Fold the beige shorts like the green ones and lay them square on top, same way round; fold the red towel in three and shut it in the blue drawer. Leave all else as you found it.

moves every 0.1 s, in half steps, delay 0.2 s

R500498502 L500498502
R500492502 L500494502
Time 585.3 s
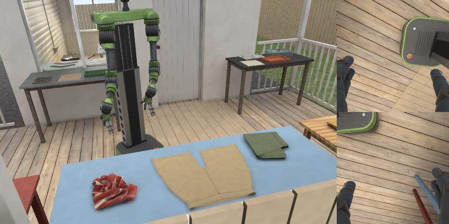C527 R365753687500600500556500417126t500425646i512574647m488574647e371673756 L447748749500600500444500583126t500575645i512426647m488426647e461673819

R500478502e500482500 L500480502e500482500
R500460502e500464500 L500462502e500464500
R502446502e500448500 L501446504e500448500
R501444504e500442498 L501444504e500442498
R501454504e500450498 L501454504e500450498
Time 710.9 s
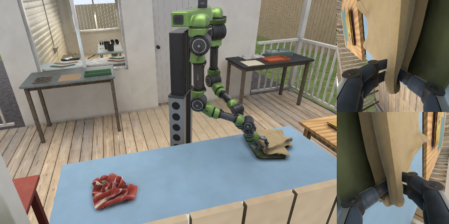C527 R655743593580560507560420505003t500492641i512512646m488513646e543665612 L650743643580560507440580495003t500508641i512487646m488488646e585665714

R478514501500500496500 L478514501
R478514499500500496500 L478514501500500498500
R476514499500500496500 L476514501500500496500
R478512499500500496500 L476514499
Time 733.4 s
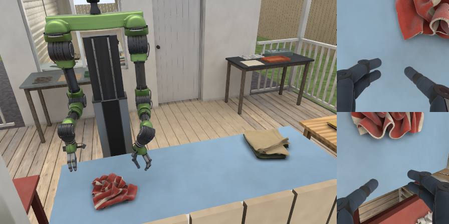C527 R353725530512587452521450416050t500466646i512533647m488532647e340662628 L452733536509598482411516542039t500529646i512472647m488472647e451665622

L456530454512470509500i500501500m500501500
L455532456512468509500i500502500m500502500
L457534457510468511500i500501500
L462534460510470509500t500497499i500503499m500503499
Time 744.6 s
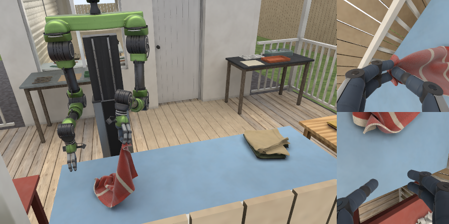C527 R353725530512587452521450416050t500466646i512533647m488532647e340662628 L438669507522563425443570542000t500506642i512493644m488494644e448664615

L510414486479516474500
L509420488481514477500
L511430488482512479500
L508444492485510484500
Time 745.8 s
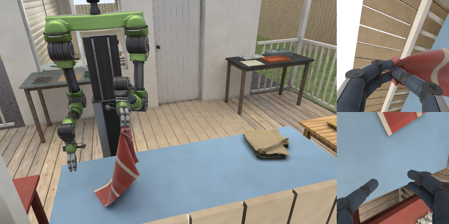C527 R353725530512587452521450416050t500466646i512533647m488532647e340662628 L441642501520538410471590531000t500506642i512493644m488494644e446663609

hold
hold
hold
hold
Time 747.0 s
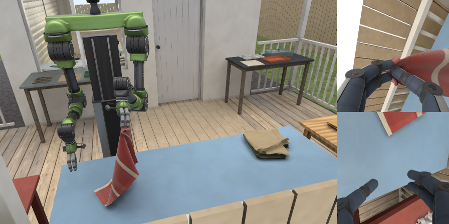C527 R353725530512587452521450416050t500466646i512533647m488532647e340662628 L441642501520538410471590531000t500506642i512493644m488494644e446663609

hold
hold
hold
hold
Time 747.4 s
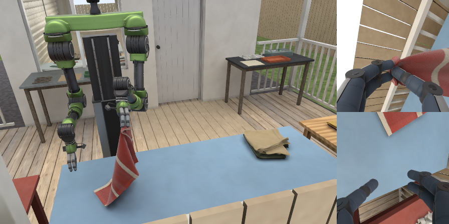C527 R353725530512587452521450416050t500466646i512533647m488532647e340662628 L441642501520538410471590531000t500506642i512493644m488494644e447663609

hold
hold
hold
hold
hold
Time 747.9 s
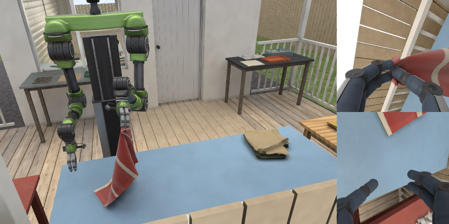C527 R353725530512587452521450416050t500466646i512533647m488532647e340662628 L441642501520538410471590531000t500506642i512493644m488494644e447663609

hold
L500496502498502500500
L500492500497506497500
L500488498495510497500
L499484496491516496500
L499478494489520495500
L498474493487524493500
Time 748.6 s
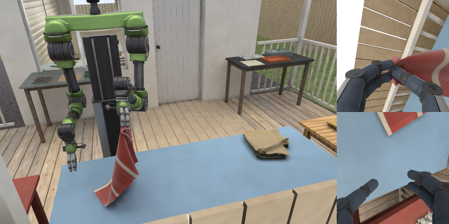C527 R353725530512587452521450416050t500466646i512533647m488532647e340662628 L441641501519537409472591531000t500506642i512493644m488494644e447663609

L498470491485526492500
L498470491485526492500
L498470491485526492500
L498470493485526492500
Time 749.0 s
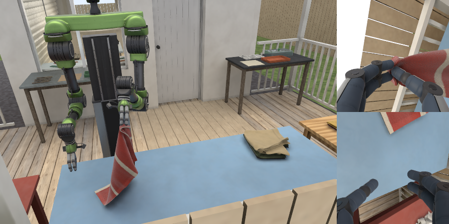C527 R353725530512587452521450416050t500466646i512533647m488532647e340662628 L441638500509531405479594528000t500506642i512493644m488494644e448663610

L498468493485526492500
L499468494485526492500
L497468495485528492500
L497468495485528492500
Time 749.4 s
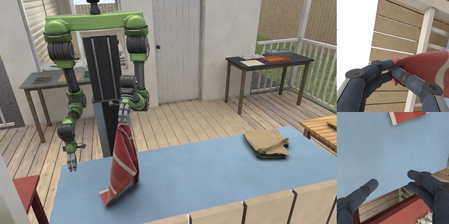C527 R353725530512587452521450416050t500466646i512533647m488532647e340662628 L440633498497523403486596524000t500506642i512493644m488494644e449663610

L497468495485528492500
L497468495485526492500
L497468497485526492500
L497468497485526492500
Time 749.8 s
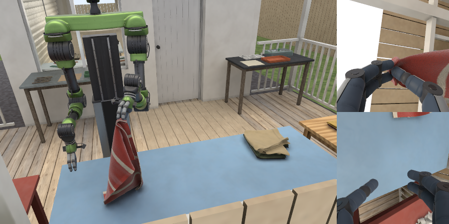C527 R353725530512587452521450416050t500466646i512533647m488532647e340662628 L440628497484516403493598518000t500506642i512493644m488494644e450663609

L496468499483528492500
L496466499485528492500
L496466501486528497500
L496466501487528501500
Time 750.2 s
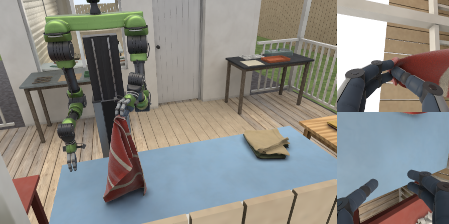C527 R353725530512587452521450416050t500466646i512533647m488532647e340662628 L439624496471510405499599511000t500506642i512493644m488494644e452662607

L496466501488528505500
L496466501488528507500
L494466501488528507500
L494466501490528508500
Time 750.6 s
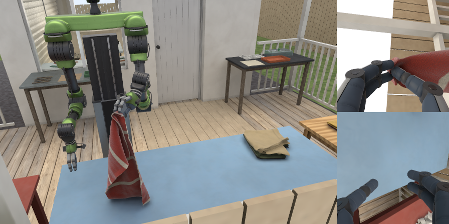C527 R353725530512587452521450416050t500466646i512533647m488532647e340662628 L438619495457504410501600504000t500506642i512493644m488494644e454662604

L494464501490528508500
L493464502489530510500
L493466502489530510500
L493464502489530510500
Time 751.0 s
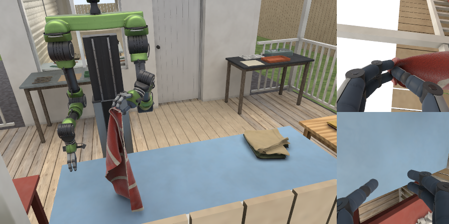C527 R353725530512587452521450416050t500466646i512533647m488532647e340662628 L436613495444497417497600499000t500506642i512493644m488494644e456660600

L493464502490528508500
L493464504488528507500
L493464504488528507500
L493464504489528510500
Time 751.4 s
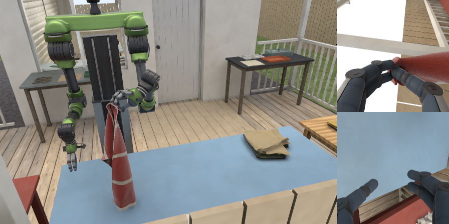C527 R353725530512587452521450416050t500466646i512533647m488532647e340662628 L435609495434491426492600495000t500506642i512493644m488494644e459658595

L493466504490526508500
L492470506492524508500
L495476505492518506500
L495480505495514505500
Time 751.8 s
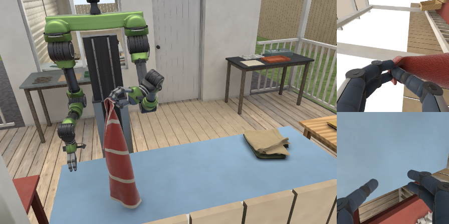C527 R353725530512587452521450416050t500466646i512533647m488532647e340662628 L434603496423483438486599490000t500506642i512493644m488494644e462656591

hold
hold
L499496504
hold
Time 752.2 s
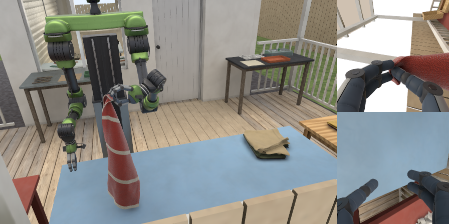C527 R353725530512587452521450416050t500466646i512533647m488532647e340662628 L433600496419479445483598489000t500506642i512494644m488494644e463654588

hold
hold
hold
hold
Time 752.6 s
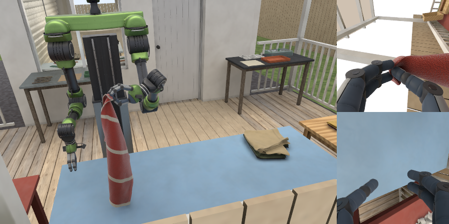C527 R353725530512587452521450416050t500466646i512533647m488532647e340662628 L433599496418479446482598489000t500506642i512494644m488494644e463654588

hold
hold
hold
hold
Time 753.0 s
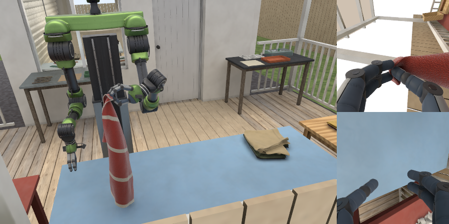C527 R353725530512587452521450416050t500466646i512533647m488532647e340662628 L433599496418479446482598489000t500506642i512494644m488494644e463654588

hold
hold
hold
hold
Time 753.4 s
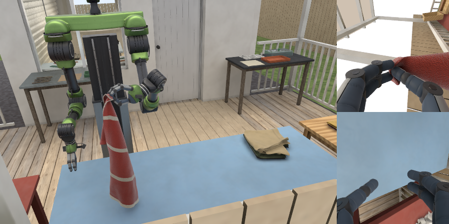C527 R353725530512587452521450416050t500466646i512533647m488532647e340662628 L433599496418479446482598489000t500506642i512494644m488494644e463654588

hold
hold
hold
hold
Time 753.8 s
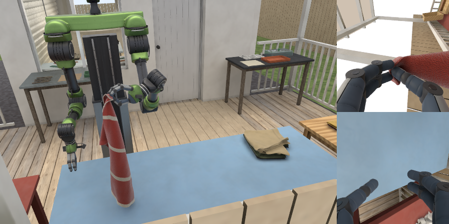C527 R353725530512587452521450416050t500466646i512533647m488532647e340662628 L433599496418479446482598489000t500506642i512494644m488494644e463654588

hold
hold
hold
hold
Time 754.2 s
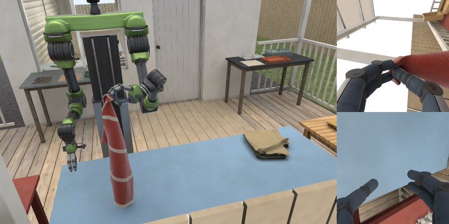C527 R353725530512587452521450416050t500466646i512533647m488532647e340662628 L433599496418479446482598489000t500506642i512494644m488494644e463654588

hold
hold
hold
hold
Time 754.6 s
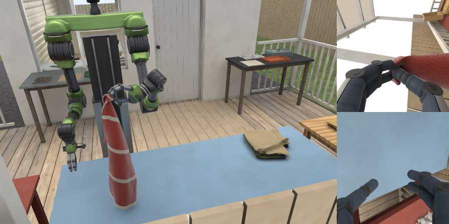C527 R353725530512587452521450416050t500466646i512533647m488532647e340662628 L433599496418479446482598489000t500506642i512494644m488494644e463654588

hold
hold
hold
hold
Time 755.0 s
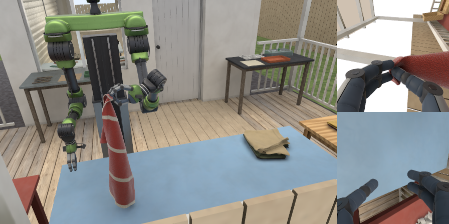C527 R353725530512587452521450416050t500466646i512533647m488532647e340662628 L433599496418479446482598489000t500506642i512494644m488494644e463654588

hold
hold
hold
hold
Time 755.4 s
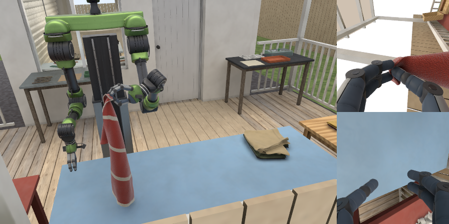C527 R353725530512587452521450416050t500466646i512533647m488532647e340662628 L433599496418479446482598489000t500506642i512494644m488494644e463654588

hold
hold
hold
hold
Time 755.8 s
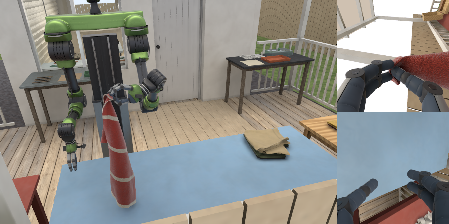C527 R353725530512587452521450416050t500466646i512533647m488532647e340662628 L433599496418479446482598489000t500506642i512494644m488494644e463654588

hold
hold
hold
hold
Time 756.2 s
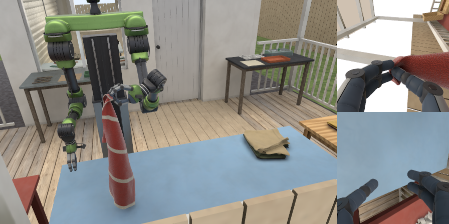C527 R353725530512587452521450416050t500466646i512533647m488532647e340662628 L433599496418479446482598489000t500506642i512494644m488494644e463654588

hold
hold
hold
hold
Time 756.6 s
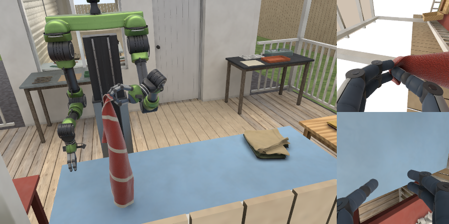C527 R353725530512587452521450416050t500466646i512533647m488532647e340662628 L433599496418479446482598489000t500506642i512494644m488494644e463654588

hold
hold
hold
hold
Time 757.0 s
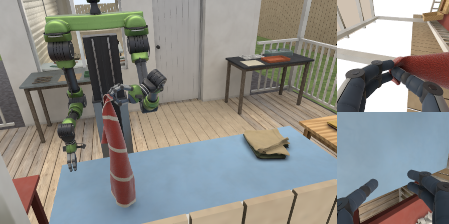C527 R353725530512587452521450416050t500466646i512533647m488532647e340662628 L433599496418479446482598489000t500506642i512494644m488494644e463654588

B500501500
B500507500
B500519499
B501533499
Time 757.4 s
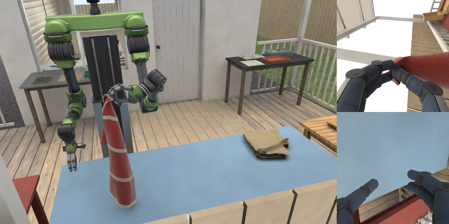C527 R353725530512587452521450416050t500466646i512533647m488532647e340662628 L433599496418479446482598489000t500506642i512494644m488494644e463654588

B501545499
B501554499
B500560498
B501561498
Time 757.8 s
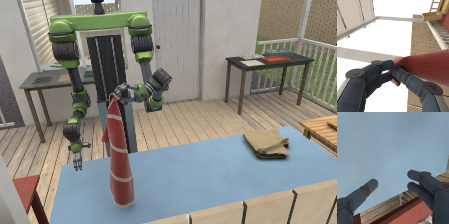C527 R360725532512587452520450416050t500466646i512533647m488532647e351662631 L439599498418479446483598489000t500506642i512494644m488494644e475654590

B501558499
B501553499
B500544499
B500533499
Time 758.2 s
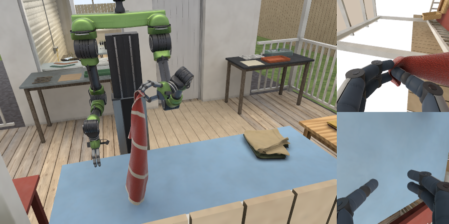C527 R389725539511587452520450416050t500466646i512533647m488532647e376662636 L469599504418479447482598489000t500506642i512494644m488494644e499654595

B500519499
hold
hold
hold
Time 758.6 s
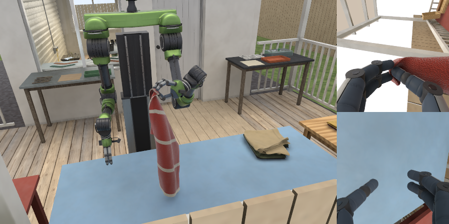C527 R403725542511587452520450416050t500466646i512533647m488532647e390662640 L483599507418479447482598489000t500506642i512494644m488494644e513654598

hold
hold
hold
hold
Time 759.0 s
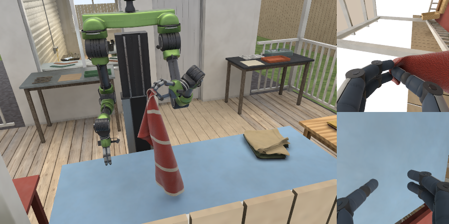C527 R401725542511587452520450415050t500466646i512533647m488532647e390662640 L480599507418479447482598489000t500506642i512494644m488494644e513654598

hold
hold
hold
hold
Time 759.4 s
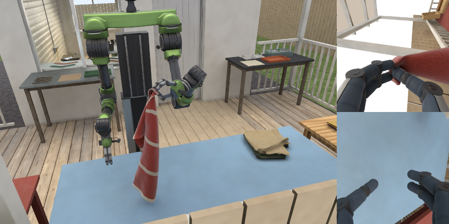C527 R402725542511587452520450416050t500466646i512533647m488532647e390662640 L482599507418479447482598489000t500506642i512494644m488494644e513654598

hold
L497498505500496500500
L494496507500492500500
L486496509500484500500
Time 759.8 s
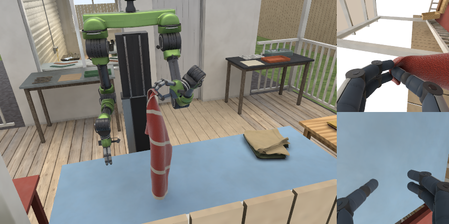C527 R402725542511587452520450415050t500466646i512533647m488532647e390662640 L481599507418479447482598489000t500506642i512494644m488494644e513654598

L477494511498478501500
L471496512498472501500
L464494514498466501500
L464494514498462501500
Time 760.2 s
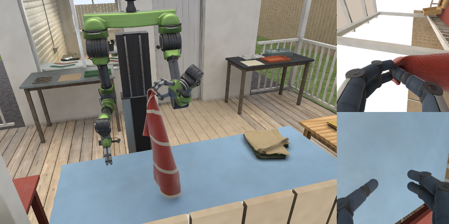C527 R402725542511587452520450415050t500466646i512533647m488532647e390662640 L480599508421479442483598488000t500506642i512494644m488494644e511656600

L463494516498462501500
L465494517498462501500
L466496515498462501500
L466496513498460501500
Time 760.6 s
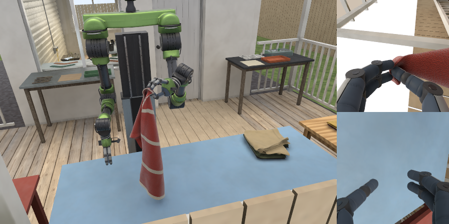C527 R402725542511587452520450415050t500466646i512533647m488532647e390662640 L475599509434478429485598484000t500506642i512494644m488494644e506659607

L468496513498460501500
L468496513498460501500
L471496512498460501500
L471498510498460500500
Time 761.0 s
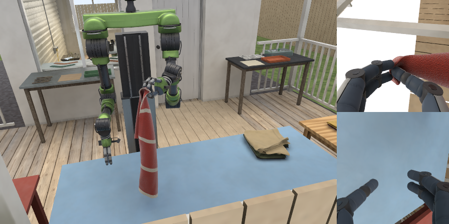C527 R402725542511587452520450415050t500466646i512533647m488532647e390662640 L471598510447477418488597481000t500506642i512494644m488494644e500661614

L471498510498460500500
L469500509498460500500
L469498509498460501500
L469498509496460501500
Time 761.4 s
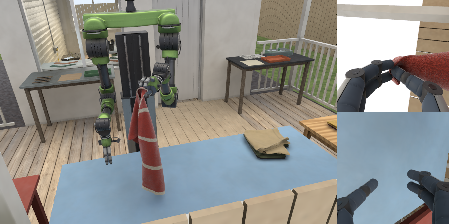C527 R402725542511587452520450415050t500466646i512533647m488532647e390662640 L466598511468476408492597477000t500506642i512494644m488494645e496662618

L470500507496460501500
L472500506496462499500
L474502506498462500500
L478502507498460500500
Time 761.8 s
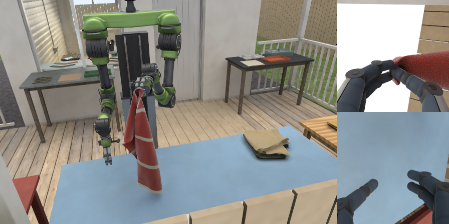C527 R402725542511587452520450415050t500466646i512533647m488532647e390662640 L462598512488475404497597475000t500506642i512494644m488494645e491662619

L480502506498460500500
L485502505500462500500
L491504504502466500500
L502510500507474504500
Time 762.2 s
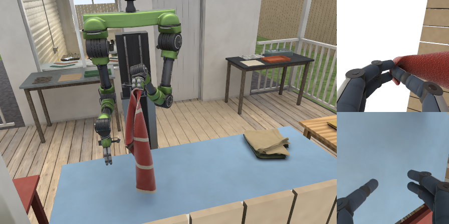C527 R402725542511587452520450415050t500466646i512533647m488532647e390662640 L459599512505474404502597474000t500506642i512494644m488494645e485661618

L513520497515480506500
L527534490519486506500
L539546484523488507500
L548556480525490508500
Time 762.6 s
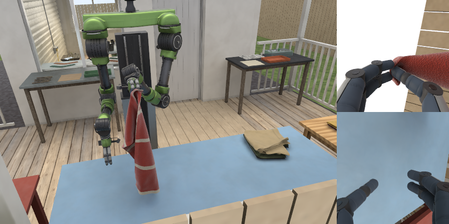C527 R402725542511587452520450415050t500466646i512533647m488532647e390662640 L458600512522476405506597476000t500506642i512494644m488494645e480660615

L550560479525490508500
L552562477525490508500
L550560479523492507500
L548558480523492507500
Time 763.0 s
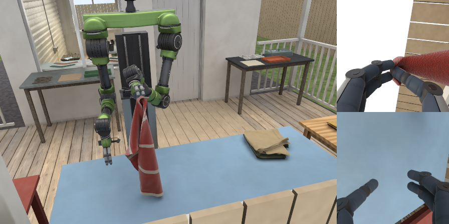C527 R402725542511587452520450415050t500466646i512533647m488532647e390662640 L464609509529490405503599490000t500506642i512494644m488494645e481659613

L545554482523490507500
L543554483523490507500
L541552483521490509500
L541552483521490509500
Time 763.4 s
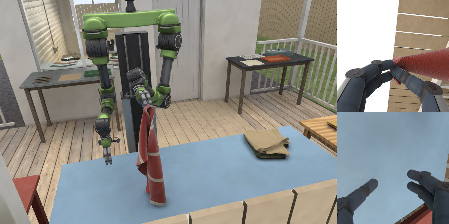C527 R402725542511587452520450415050t500466646i512533647m488532647e390662640 L472618505534502406499600502000t500506642i512494644m488494645e484659611

L540550485521490509500
L538546486519492508500
L533540489517492506500
L527534492513494505500
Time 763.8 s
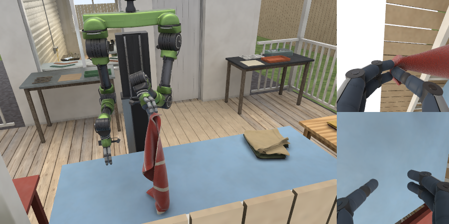C527 R402725542511587452520450415050t500466646i512533647m488532647e390662640 L478627502538514409494599513000t500506642i512494644m488494645e485659609

L522524495511496505500
L515516497
hold
hold
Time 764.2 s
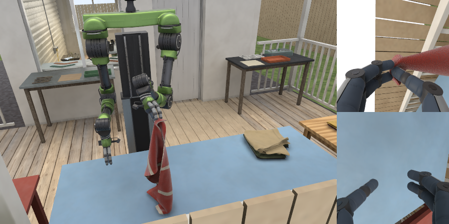C527 R402725542511587452520450415050t500466646i512533647m488532647e390662640 L482632500541522411491598520000t500506642i512494644m488494645e486658607

hold
hold
hold
hold
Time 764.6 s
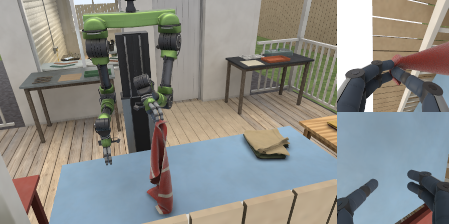C527 R402725542511587452520450415050t500466646i512533647m488532647e390662640 L483634500541525412490597522000t500506642i512494644m488494645e487658607

hold
hold
hold
hold
